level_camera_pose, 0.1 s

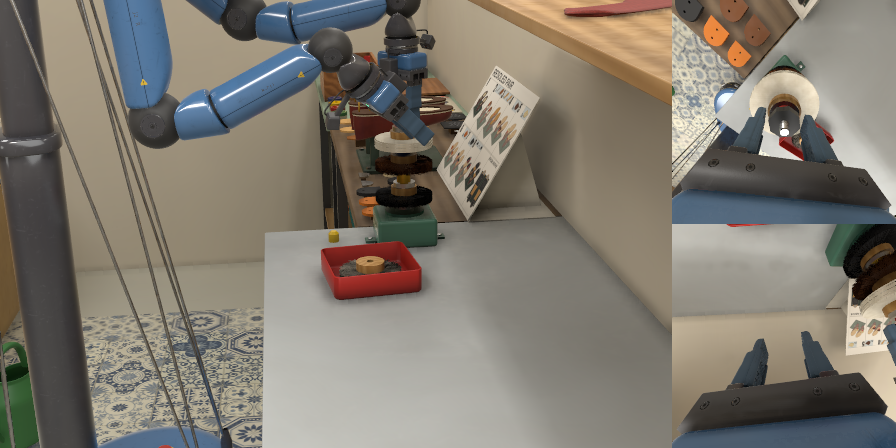R 131 405 1721, 67 71 22, -31 0 95, 48. L 117 418 1938, 0 100 0, 63 0 -77, 50. Base. Camera 682, -1 32 95, 100 4 0
R533601680567571522469500595048 L529604734500600500563500423050 B500500500

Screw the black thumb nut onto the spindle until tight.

L529604734500600500591500460050
